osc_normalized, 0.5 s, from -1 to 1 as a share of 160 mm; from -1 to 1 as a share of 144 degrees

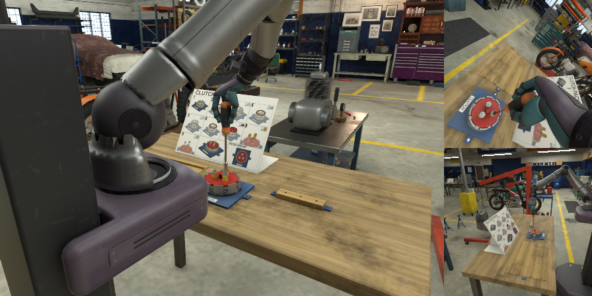R 528 172 240, -1 -1 -100, -10 100 -1, 23, tips 14 27 124, 25 64 125, 6 65 124, -10 41 58, -22 41 52. Base. Camera -222 -419 489, 73 59 -34, 63 -78 0

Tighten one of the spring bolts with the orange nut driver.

[0.008, -0.004, -0.010, -0.001, 0.002, -0.323, 0.84, 0.000, 0.000, 0.000, 0.000, 0.000, 0.000, 0.000, 0.000, 0.000, -0.005, 0.008, -0.006, -0.002, 0.006, -0.004, 0.000, 0.000, 0.000]
